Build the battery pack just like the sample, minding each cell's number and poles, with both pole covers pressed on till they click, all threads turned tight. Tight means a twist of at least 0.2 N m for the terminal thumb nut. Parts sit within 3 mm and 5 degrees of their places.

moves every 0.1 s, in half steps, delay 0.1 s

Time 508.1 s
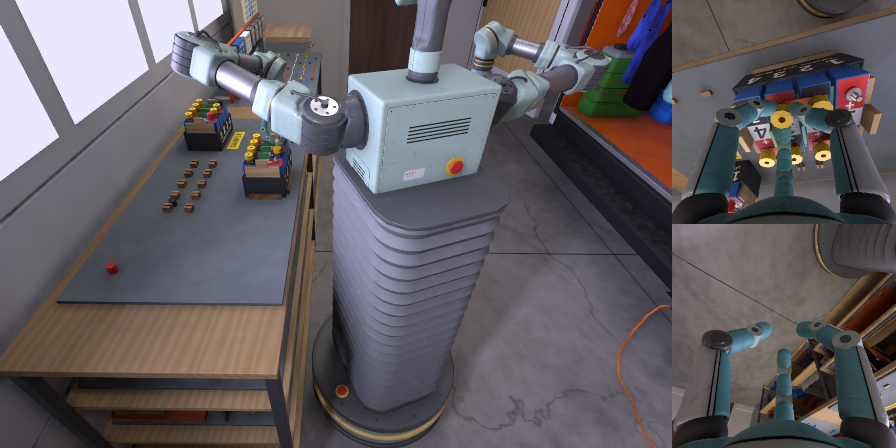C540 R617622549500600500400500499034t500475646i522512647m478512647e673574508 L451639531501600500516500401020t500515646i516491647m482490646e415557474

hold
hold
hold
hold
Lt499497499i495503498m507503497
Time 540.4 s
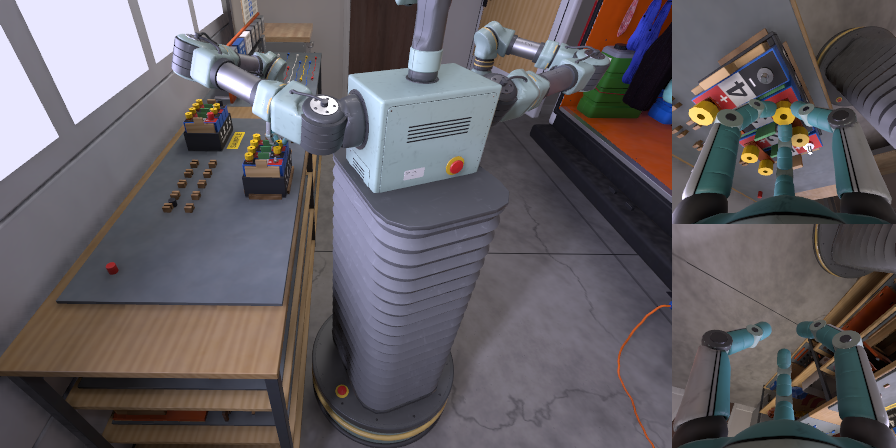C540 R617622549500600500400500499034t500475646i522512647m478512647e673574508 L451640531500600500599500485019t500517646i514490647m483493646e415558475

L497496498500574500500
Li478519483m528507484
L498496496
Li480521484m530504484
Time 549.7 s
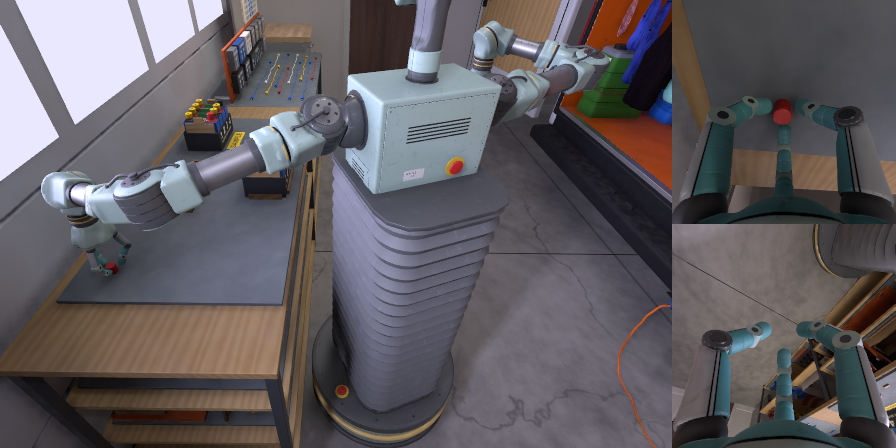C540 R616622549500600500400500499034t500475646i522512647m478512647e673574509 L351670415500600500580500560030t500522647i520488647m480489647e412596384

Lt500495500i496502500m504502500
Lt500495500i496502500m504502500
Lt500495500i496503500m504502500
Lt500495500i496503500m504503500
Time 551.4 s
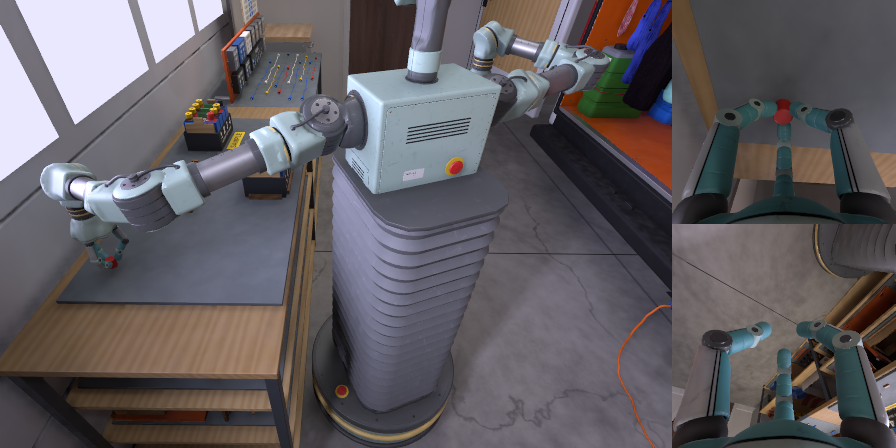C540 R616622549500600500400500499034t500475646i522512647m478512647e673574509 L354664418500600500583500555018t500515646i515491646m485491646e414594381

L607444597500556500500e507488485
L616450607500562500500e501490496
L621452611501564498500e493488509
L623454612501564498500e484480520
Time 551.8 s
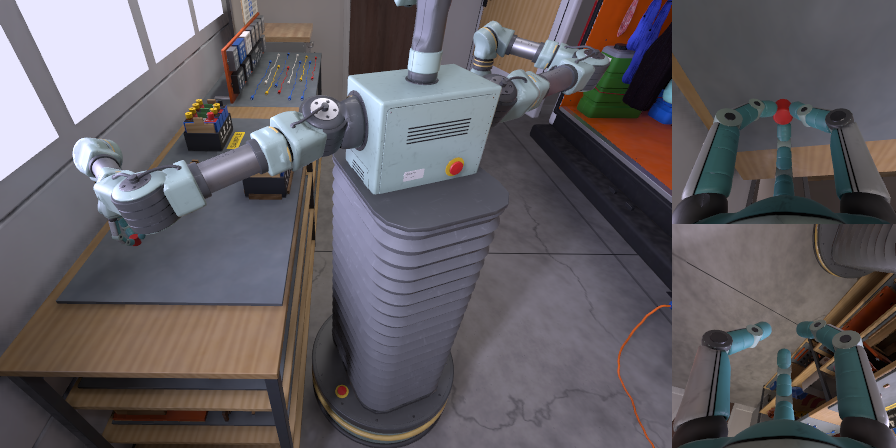C540 R616622549500600500400500499034t500475646i522512647m478512647e673574509 L370655433499600500596501528018t500515646i515491646m485491646e414592379

L626454612500564497500e476476534
L626456612500564497500e467474551
L624454614500564500500
L623456612501564498500
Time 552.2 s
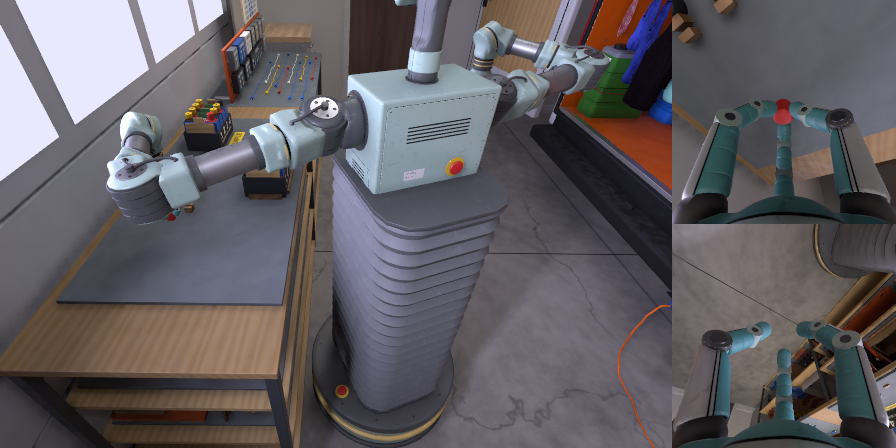C540 R616622549500600500400500499034t500475646i522512647m478512647e673574509 L389649451500600500600500493018t500515646i515491646m485491646e410588386

L624456611501564498500
L624456611501566498500
L624456611500566500500
L623456612500566500500
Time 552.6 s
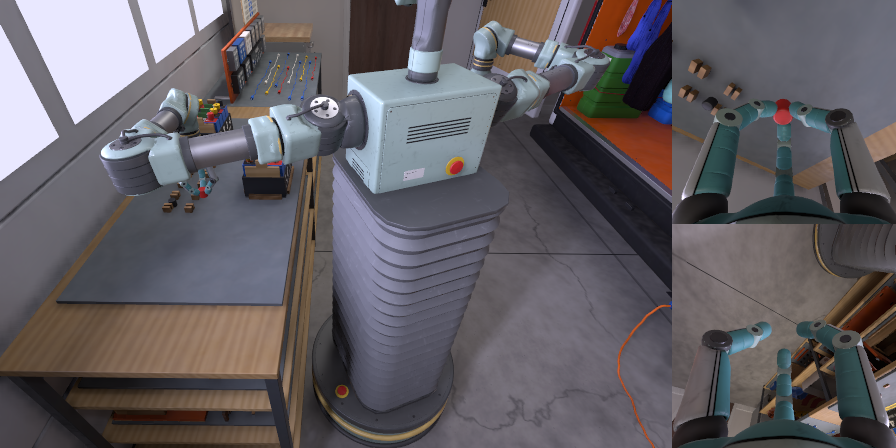C540 R616622549500600500400500499034t500475646i522512647m478512647e673574509 L408642469499600500591501459018t500515646i515491646m485491646e403580401

R501498498 L624456611501564498500e475430654
L624456611500564497500e486426662
L622456610501564498500e501426669
L621458608501564498500
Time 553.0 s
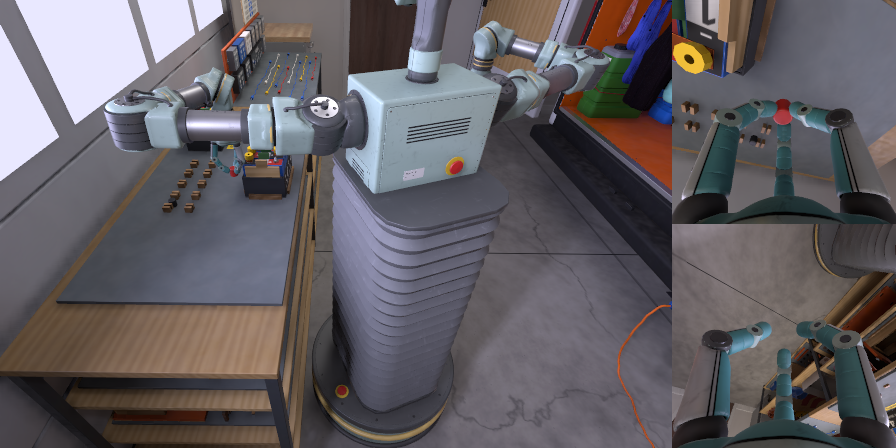C540 R616622549500600500400500499034t500475646i522512647m478512647e673574508 L430635489499600500568500427018t500515646i515491646m485491646e400569426

L618464606501562498500
L603476592501554498500
L581492572501542498500
L552504547501528498500
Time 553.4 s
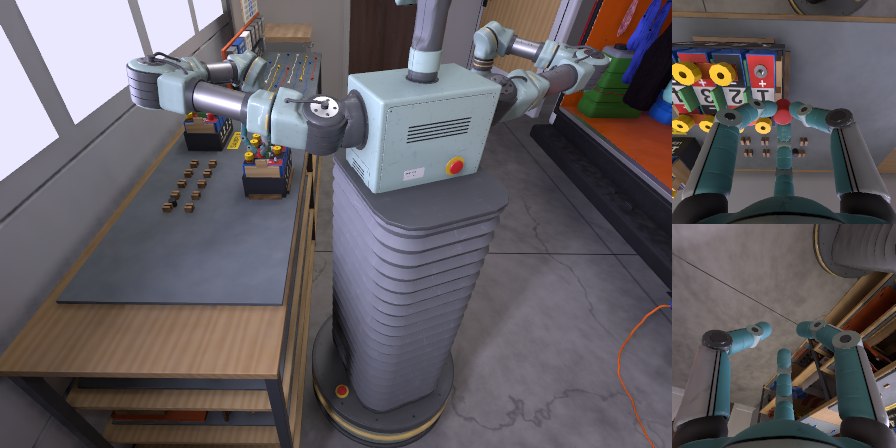C540 R617622549500600500400500499034t500475646i522512647m478512647e673574508 L445631504499600500545500411018t500515646i515491646m485491646e404561450

L527510524
L511512509
hold
L500504497
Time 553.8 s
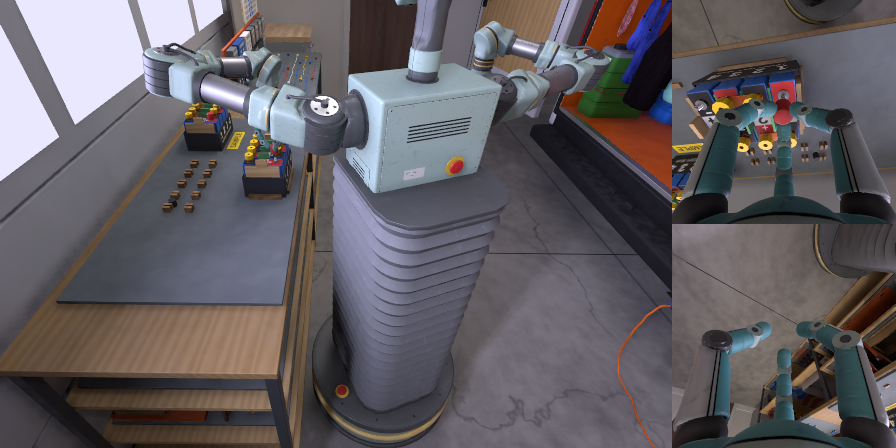C540 R617622549500600500400500499034t500475646i522512647m478512647e673574508 L450632508500600500536500407018t500515646i515491646m485491646e405561455

hold
hold
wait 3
L498500496
L495500496
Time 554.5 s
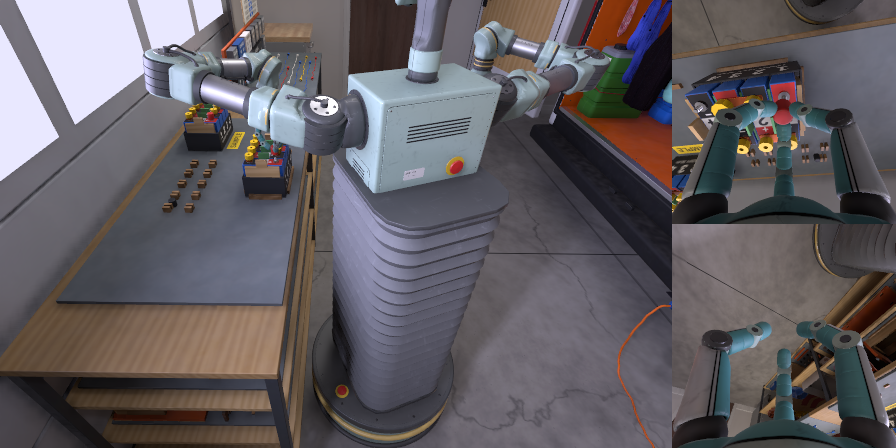C540 R617622549500600500400500499034t500475646i522512647m478512647e673574508 L450633508500600500536500407018t500515646i515491646m485491646e405561455

hold
hold
L500498497
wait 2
L502504497
L502510497499500502500
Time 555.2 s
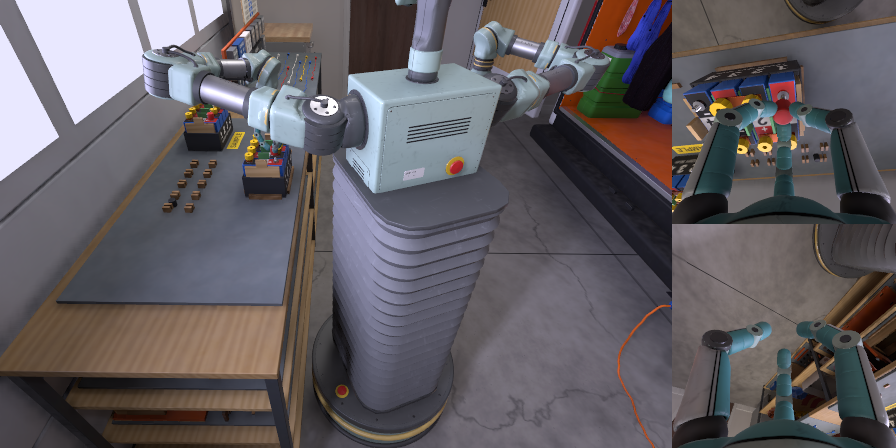C540 R617622549500600500400500499034t500475646i522512647m478512647e673574508 L450633508500600500536500407018t500515646i515491646m485491646e405562455

L502514497
L501514498
L501514498
L500516497
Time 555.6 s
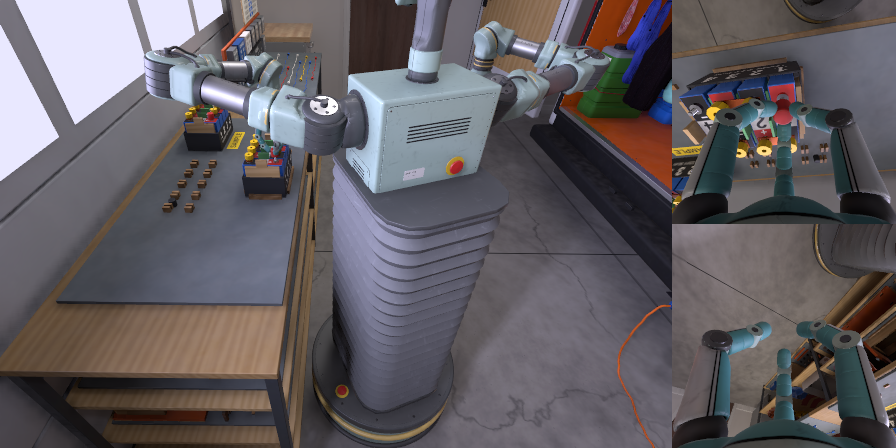C540 R617622549500600500400500499034t500475646i522512647m478512647e673574508 L450635508499600500536500407018t500515646i515491646m485491646e405563456

L500516497t500492496i490505495m511505495
L500514497
L500510497
hold
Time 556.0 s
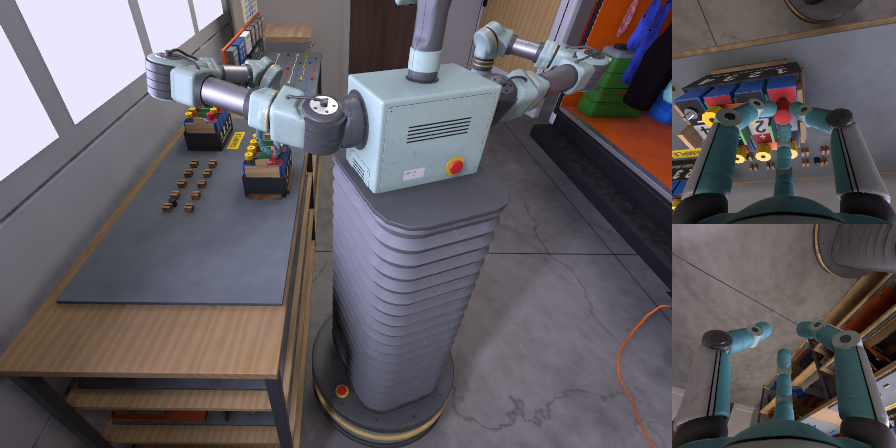C540 R617622549500600500400500499034t500475646i522512647m478512647e673574508 L450638508499600500536500407018t500515646i515491646m485491646e405564456

hold
hold
hold
Lt500496499i494503498m505503498
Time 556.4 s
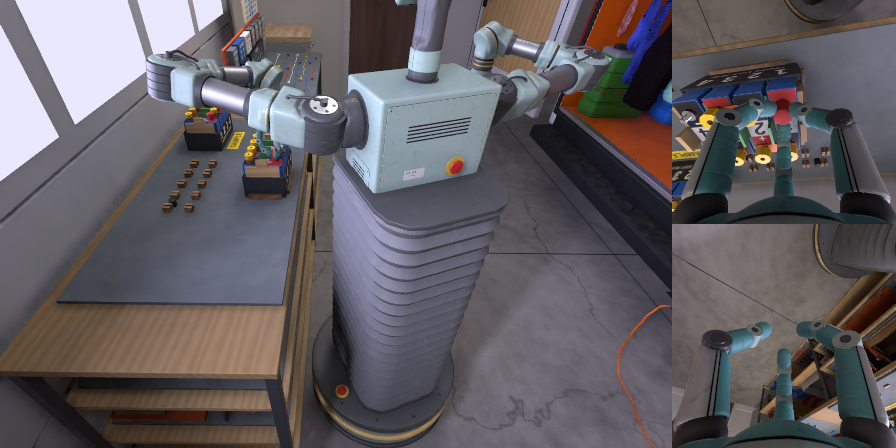C540 R617622549500600500400500499034t500475646i522512647m478512647e673574508 L450639508499600500536500407018t500515646i516491646m485491646e405564456

L500500497t500501500i499500500m501500500
Lt500502500i501499500m499499500
L500498497t500503500i502499500m498499500
L500490497t500503499i503498499m497498499
L500480497
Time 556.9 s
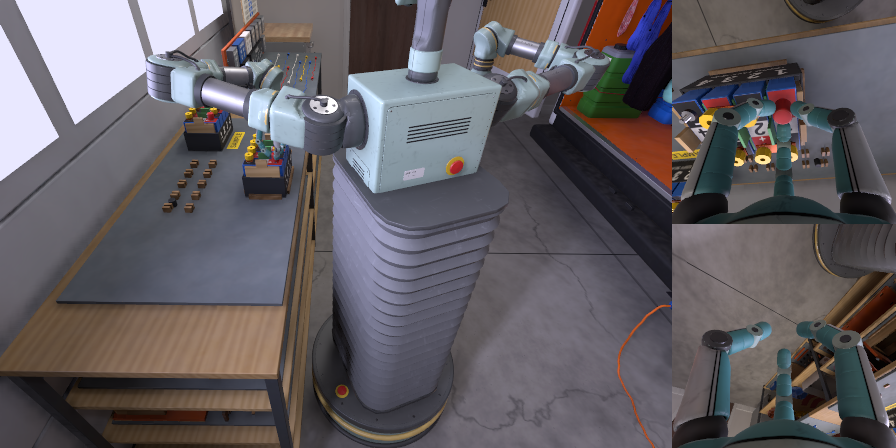C540 R617622549500600500400500499034t500475646i522512647m478512647e673574508 L450638508499600500536500407024t500519646i518489646m482490646e405564456

L498474499t500503500m498499500
L500472500501500498500
Lt500502501i500500501
hold
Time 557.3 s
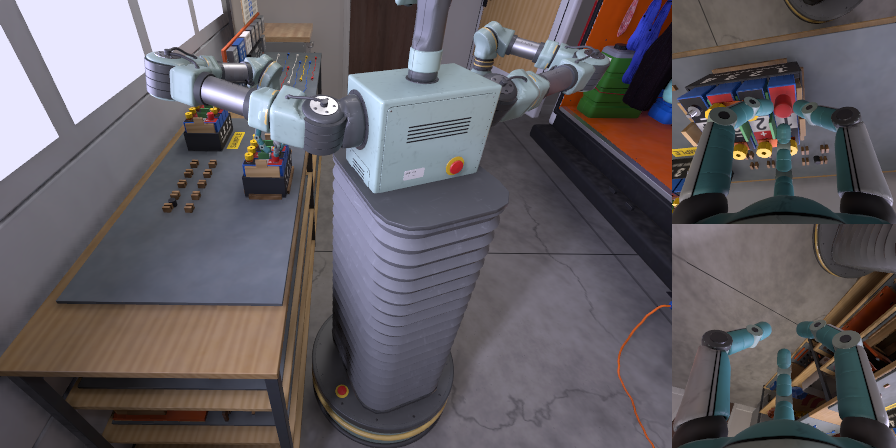C540 R617622549500600500400500499034t500475646i522512647m478512647e673574508 L450635508500600500536500407028t500521646i519489646m481489646e405563456

L500494497t500501500
Lt500501500
hold
L500498497
Lt500496500i495503500m504503500
hold
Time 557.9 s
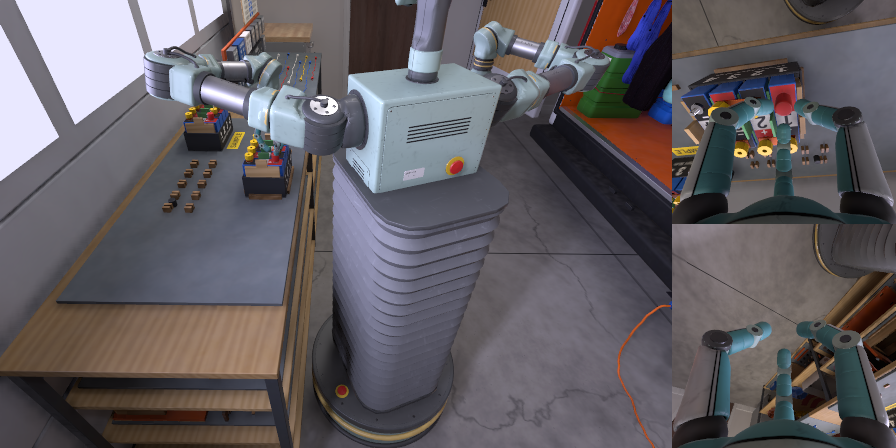C540 R617622549500600500400500499034t500475646i522512647m478512647e673574508 L450634508500600500536500407029t500522646i519489647m481489646e405563455

Lt500495500i495503500
Lt500495500i495503499m504502500
Lt500496500i495503499m504502500
Lt500496500i495503500m504502500
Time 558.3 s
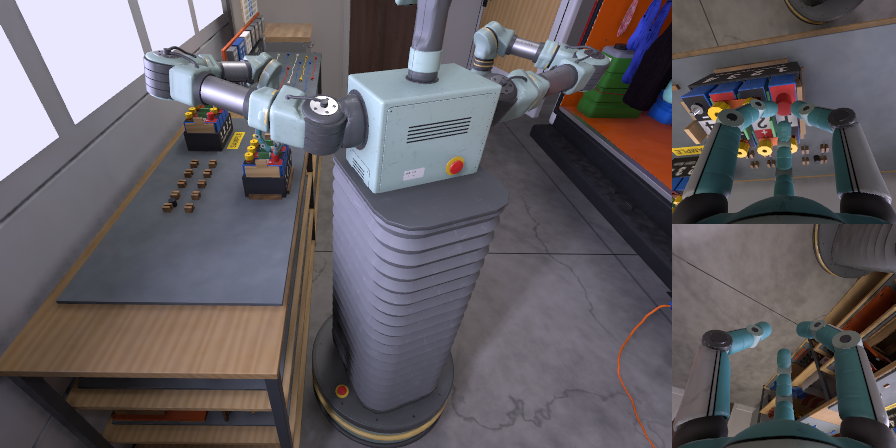C540 R617622549500600500400500499034t500475646i522512647m478512647e673574508 L450635508500600500536500407016t500516646i513492647m485492647e405563455

Lt500495500m504503500
Lm504502500
Lt500497499i496503498m505503498
Lt500499500i499501500m502501500
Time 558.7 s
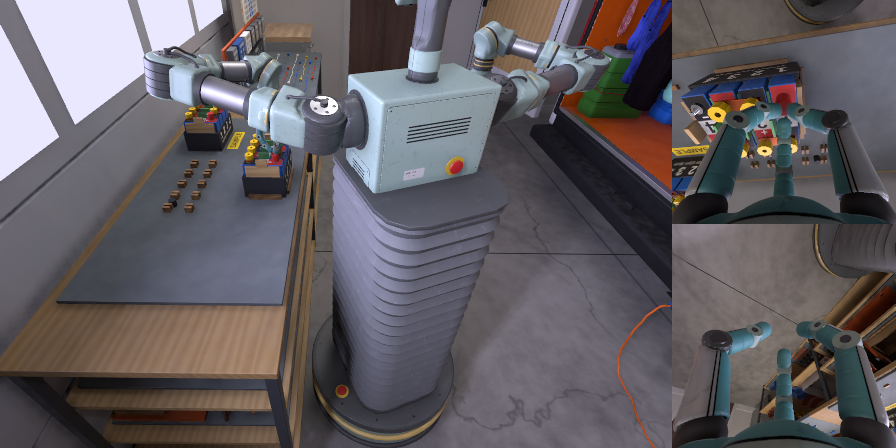C540 R617622549500600500400500499034t500475646i522512647m478512647e673574508 L450635508500600500536500407006t500511646i509494647m490494647e405563455

L500500497t500497499i496503498m504502498
L500506497t500500501i501499501m500500501
L500510497
L500514497
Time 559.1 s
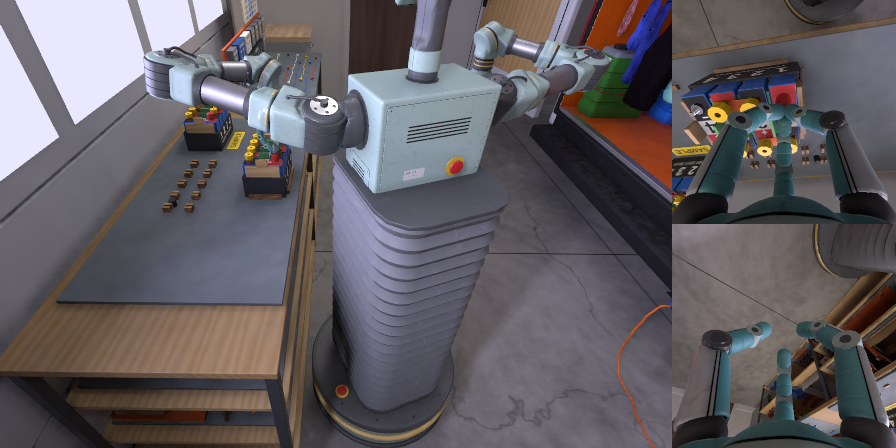C540 R617622549500600500400500499034t500475646i522512647m478512647e673574508 L450635508500600500536500407002t500510646i507496646m492496646e405563456

L500516497
L500520497
L500524497
L498528496i501498501m499498501
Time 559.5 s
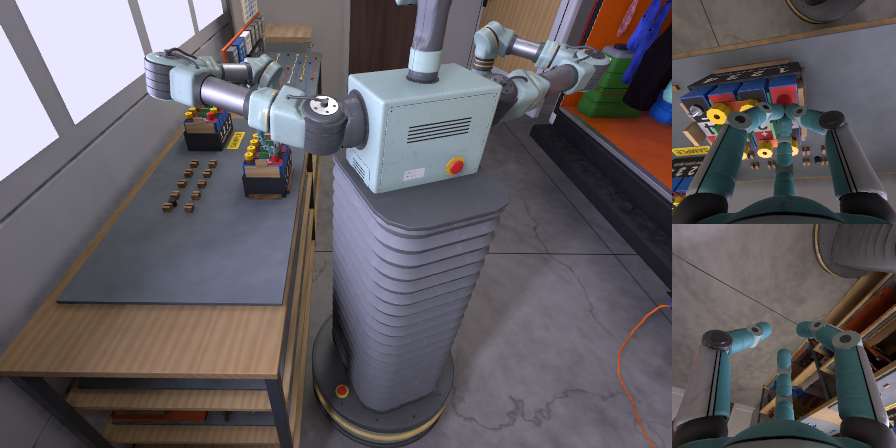C540 R617622549500600500400500499034t500475646i522512647m478512647e673574508 L450636508500600501536501407003t500510647i508496646m492496646e405564456

L498528496
L498530496i502497502
L498524496t500499500m500497502
L498516496i502496502m500496502
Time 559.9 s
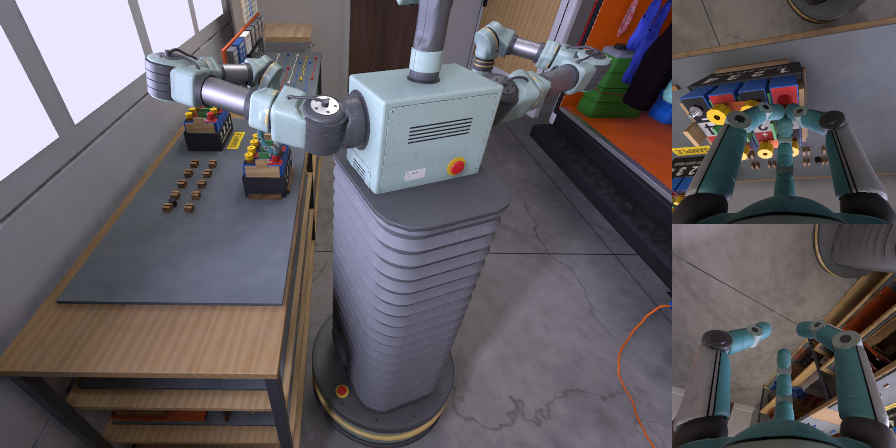C540 R617622549500600500400500499034t500475646i522512647m478512647e673574509 L451636509500600501536501407003t500511647i508497645m491497645e405564456

L498508496i503496503m500496503
L498500496
L498494496t500499499i503496503m500496503
L499492494
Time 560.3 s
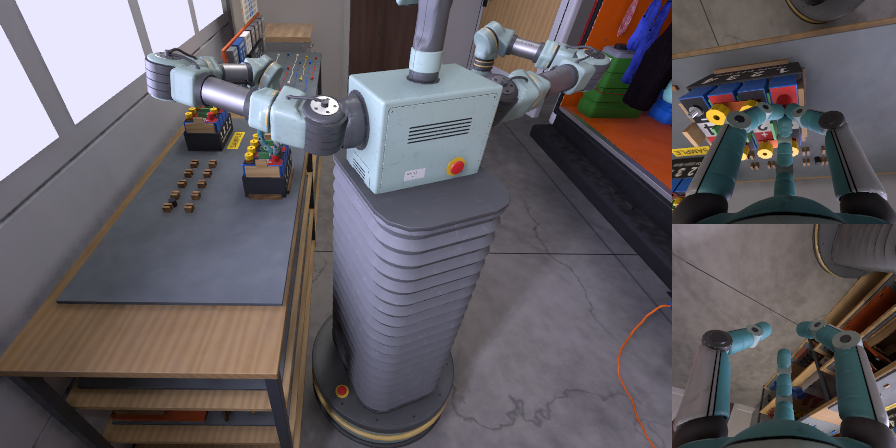C540 R617622549500600500400500499034t500475646i522512647m478512647e673574509 L450636508500600500536500407003t500510647i508496646m492496646e405563456

L500492497i503496502m499495502
L501492496i501498501
Lt500501501i499501499m499500500
Li498502499m500502499
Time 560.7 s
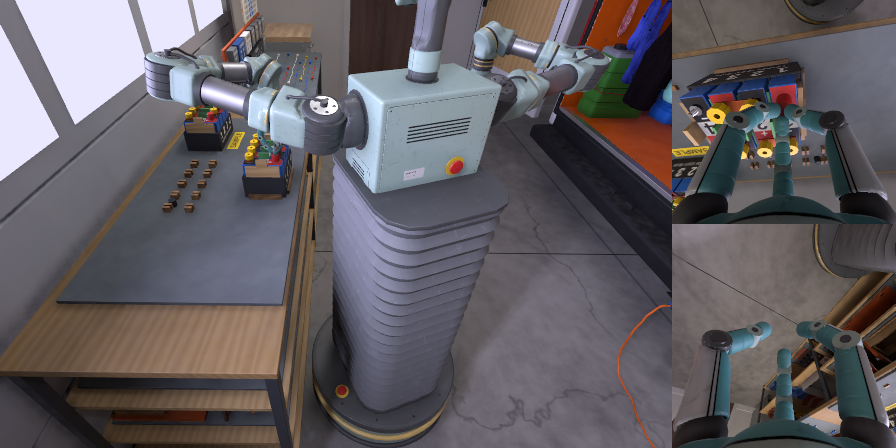C540 R617622549500600500400500499034t500475646i522512647m478512647e673574508 L450635508500600500536500407007t500509646i510492648m491492648e405563456

Lm500503499
Li499502499m500502499
Lt500503499i503499499m497499499
Lt500512499i510495499m490495499
